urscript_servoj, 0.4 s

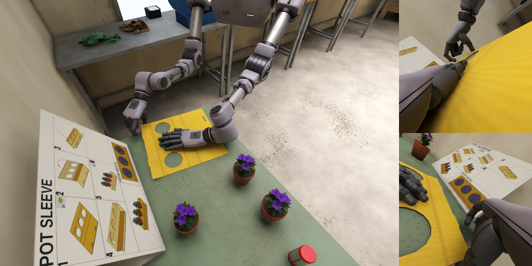R joints 31 -7 74 2 -48 -10, 717 -190 860, 34 6 -94, 92 15 35, 29, tips 15 16 109, 24 76 110, 5 43 74, -11 40 66, -27 37 60. L joints 46 -9 44 53 -64 -76, 673 -2 806, 17 -39 -91, -35 84 -42, 31, tips 58 -103 74, 30 -144 96, 5 -154 101, -20 -144 98, -44 -122 86. Torso joints 416. Base. Camera 1053 299 1445, -57 -33 -75, -45 89 -4
servoj([0.5486, -0.1159, 1.2842, 0.0416, -0.8429, -0.1661]) # right
rq_move(177) # right
set_thumb([0.015, 0.016, 0.109]) # right
set_index([0.024, 0.076, 0.110]) # right
set_middle([0.005, 0.043, 0.074]) # right
set_ring([-0.011, 0.040, 0.066]) # right
set_little([-0.027, 0.037, 0.060]) # right
servoj([0.7999, -0.1526, 0.7601, 0.9168, -1.1202, -1.3201]) # left
rq_move(172) # left
set_thumb([0.058, -0.103, 0.074]) # left
set_index([0.030, -0.144, 0.096]) # left
set_middle([0.005, -0.154, 0.101]) # left
set_ring([-0.020, -0.144, 0.098]) # left
set_little([-0.044, -0.122, 0.086]) # left
set_torso([0.416])
set_base([0.000, 0.000, 0.0000])

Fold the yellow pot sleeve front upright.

servoj([0.6751, -0.1287, 1.2029, -0.0154, -1.1053, -0.1256]) # right
rq_move(179) # right
set_thumb([0.015, 0.017, 0.109]) # right
set_index([0.024, 0.077, 0.110]) # right
set_middle([0.005, 0.043, 0.073]) # right
set_ring([-0.011, 0.040, 0.065]) # right
set_little([-0.027, 0.038, 0.060]) # right
servoj([0.8001, -0.1639, 0.7404, 0.8625, -1.1238, -1.3097]) # left
rq_move(210) # left
set_thumb([0.056, -0.104, 0.074]) # left
set_index([0.029, -0.137, 0.104]) # left
set_middle([0.005, -0.141, 0.114]) # left
set_ring([-0.020, -0.145, 0.097]) # left
set_little([-0.044, -0.121, 0.087]) # left
